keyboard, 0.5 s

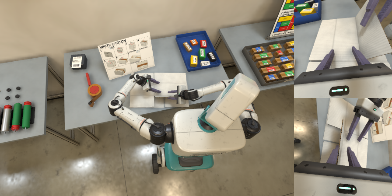R 190 1179 575, -44 81 38, 1 -42 91, 35. L 109 1233 673, 72 69 9, 13 0 -99, 75. Base. Camera 1264, 1 91 42, 100 -1 0

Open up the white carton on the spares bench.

R> d1 f3 s2 q1 j2 x35
